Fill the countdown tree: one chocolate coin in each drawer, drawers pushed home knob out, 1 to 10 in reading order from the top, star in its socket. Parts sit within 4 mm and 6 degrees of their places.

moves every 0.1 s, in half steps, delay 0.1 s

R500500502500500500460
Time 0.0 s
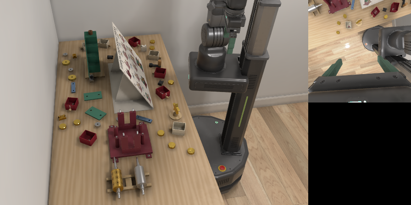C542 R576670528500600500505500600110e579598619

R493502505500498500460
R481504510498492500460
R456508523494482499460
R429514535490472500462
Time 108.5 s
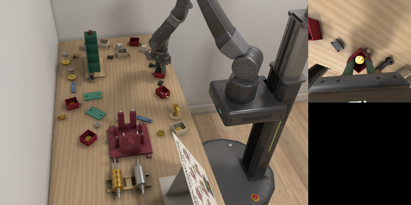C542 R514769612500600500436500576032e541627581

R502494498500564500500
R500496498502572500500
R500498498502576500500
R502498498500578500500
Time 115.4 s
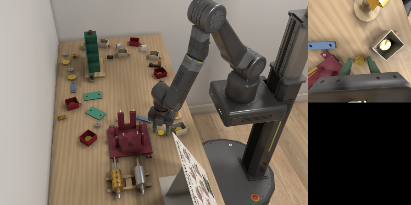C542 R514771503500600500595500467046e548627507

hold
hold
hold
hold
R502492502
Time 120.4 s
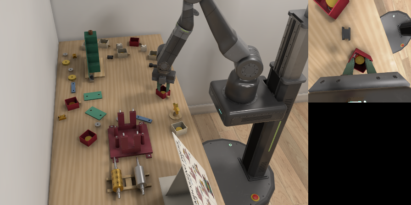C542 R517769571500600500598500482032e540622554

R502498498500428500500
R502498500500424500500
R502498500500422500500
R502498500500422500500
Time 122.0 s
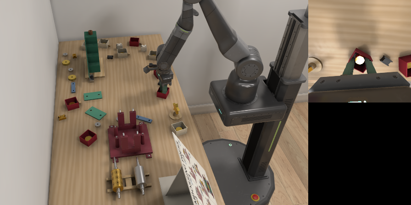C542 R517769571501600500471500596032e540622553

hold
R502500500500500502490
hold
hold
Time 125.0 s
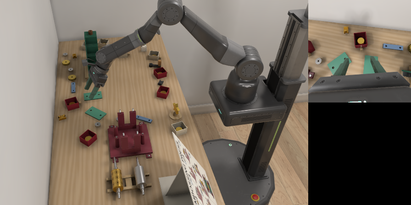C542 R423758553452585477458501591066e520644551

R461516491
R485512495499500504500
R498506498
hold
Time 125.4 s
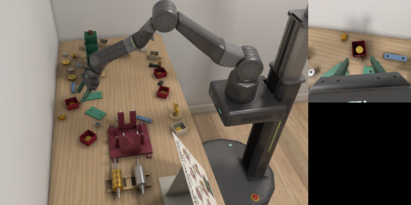C542 R416762551449582475457500590066e515652551

R502498500
hold
R500500500
R498504498
R495508495
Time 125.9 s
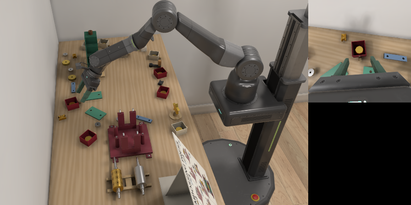C542 R415762551449582475457500590066e515652551

R490516492500498500500
R486524491
R486528491500498500500
R485524493
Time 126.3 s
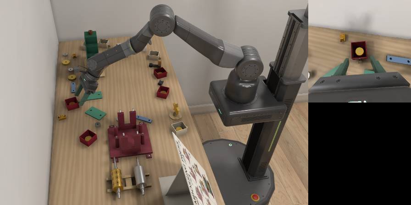C542 R412767550449582475456500590066e513656550

R489516494
R495508497500500502500
R498502498
hold
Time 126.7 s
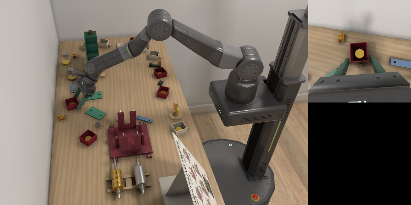C542 R410770549449582474456500590066e510661550

hold
R502498500500500500481
hold
hold
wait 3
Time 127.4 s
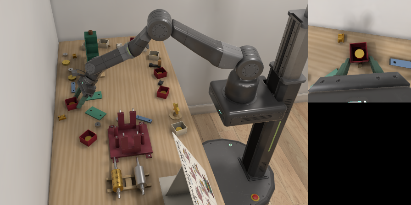C542 R410770549449582474456500590049e510661550

hold
R502498498500500500496
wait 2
R502490500
R504484501
R509474506
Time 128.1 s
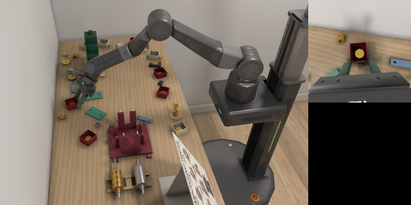C542 R410770549449582474456500590049e510661550

R513470513
R520470519500502500500
R524474520
R528476523500502500500
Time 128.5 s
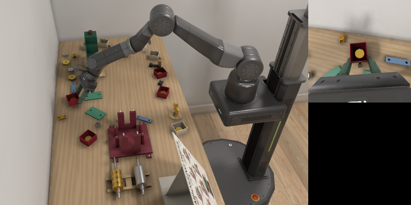C542 R413764551449582475456500590049e513655551

R529478527500504500500
R532478530
R534478530500502502500
R538478533500504502500
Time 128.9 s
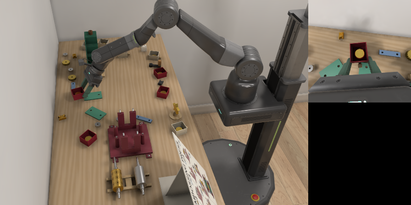C542 R419760557448582476458500591049e517649554

R539478535500504500500
R541476538500504500500
R544476541500504500500
R548472543500504500500
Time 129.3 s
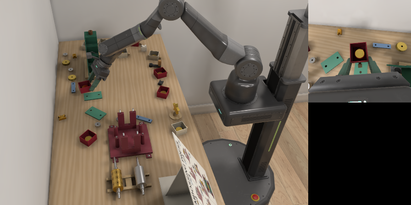C542 R427755565446581477461500592049e522641558

R553470549500504500500
R558468554498504502500
R563464559498506502500
R571460567500506500500
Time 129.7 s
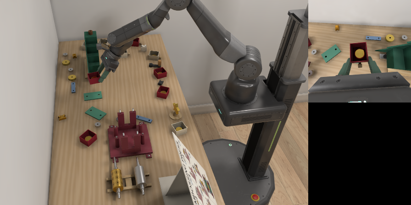C542 R438749575445581478463500593049e530633564

R576456574500508500500
R565454584500508502500
R550454591500508502500
R524458593500508500500
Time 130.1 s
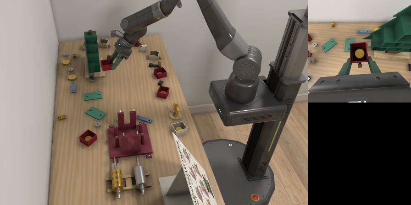C542 R452740592443580481469501595049e542624572

R504460593500506500500
R491466588500506502500
R485468585500506502500
R483468578502506502500
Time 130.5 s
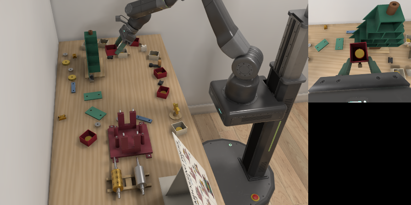C542 R454732612442579483474501596049e546623580

R482470572501504504500
R476478554499500506500
R470486534498498508500
R474494515498496508500
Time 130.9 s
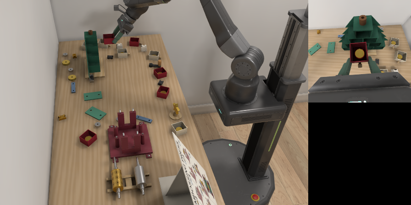C542 R450726628439578484476501597049e545627587

R485496503
R494498499
R499498496500500502500
hold
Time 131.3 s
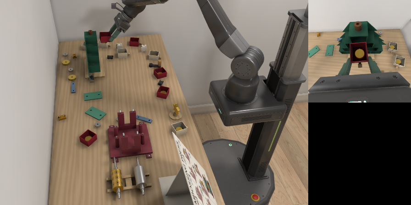C542 R445726630437576482474501596049e543630589

hold
hold
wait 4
R497496497
R491496496
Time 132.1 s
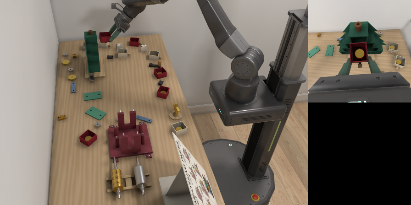C542 R445726630437575482474501596049e543630590

R489496495
R493496496
R494498499
R494498499
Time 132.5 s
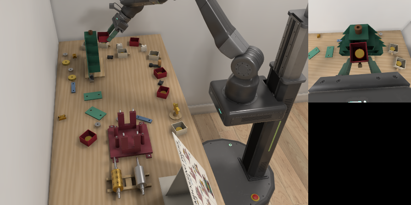C542 R443725629437575482474501596049e542631589

R494500501
R494500501
R493498496502502498500
R491494494503506495500
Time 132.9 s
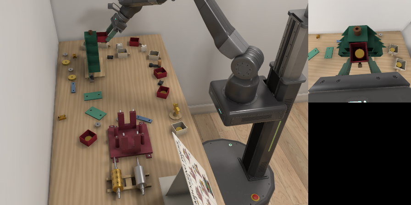C542 R441726630437576482474501597049e540632589

R486492491502508490500
R480494489502508490500
R478494489502508490500
R478492489502508492500
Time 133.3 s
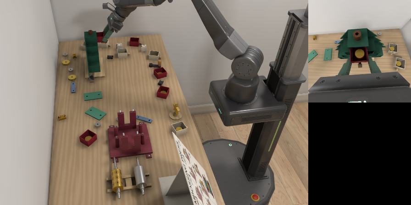C542 R437725628441580487479501598049e538633587

R481494492
R489498495502502498500
R495498497
hold
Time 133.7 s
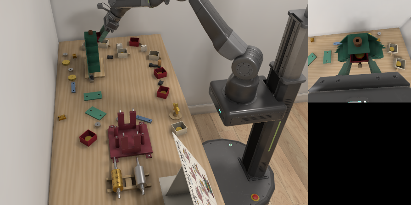C542 R433725627444582490482500598049e535635584

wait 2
R504498501500500500511
hold
R502498498
hold
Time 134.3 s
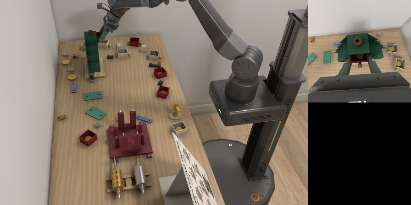C542 R433725627444582490482500598049e535635584

hold
R502496498
R512498501
R530502505500498500500
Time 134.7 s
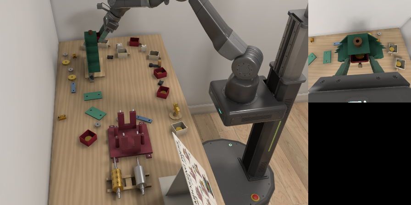C542 R433724627444582490482500598060e535635584

R535504508
R527504508
R514502511
R502502519
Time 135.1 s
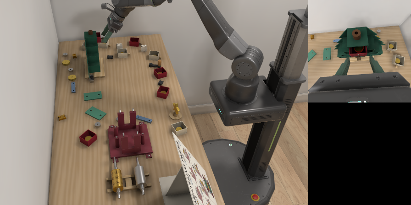C542 R438726628444582489482500598060e537633585

R493502521
R485500513
R477498503
R473496494
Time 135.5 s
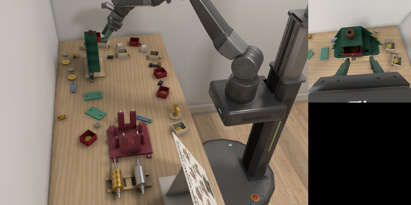C542 R437726632444582489482500598060e536635588

R475498492
R479498493
R486498497
hold
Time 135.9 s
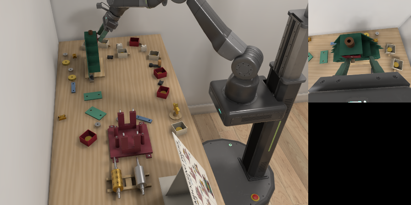C542 R431726631444582489481500598060e533639587

hold
hold
R510496500
R518496502
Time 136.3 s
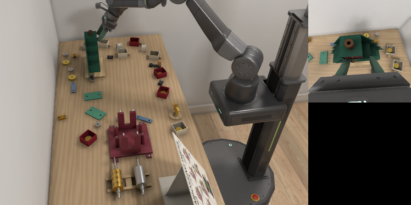C542 R430726631444582489481500598060e532639588

R532498513500502502500
R539506527500506502506
R534522549502510500500
R526540569500516500500
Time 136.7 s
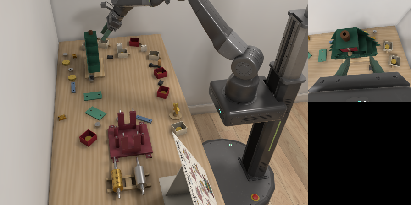C542 R437727636443582491484500599062e535637589

R514556587500520500500
R509562596500522500500
R505564599500524500500
R507564600502524500500
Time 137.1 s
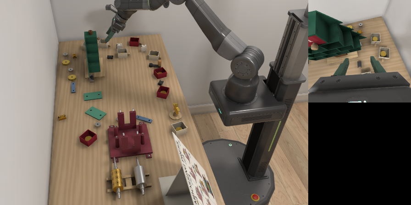C542 R439740655443582499499501600066e533645598

R505566597502524500500
R504564591502522500500
R502558574502518500500
R500550553502514502500
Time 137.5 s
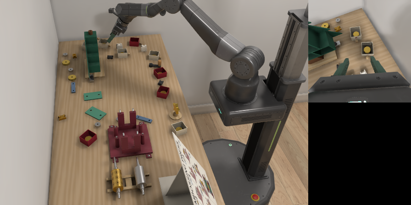C542 R440755676444582509516500599066e530661609

R497534530
R497518512
R500506500500500500500
hold
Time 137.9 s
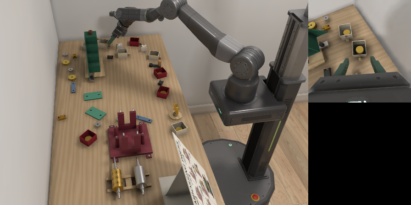C542 R439762682444582512520500598066e528671613

hold
R498502500
R494508501
R487518501
R483522502
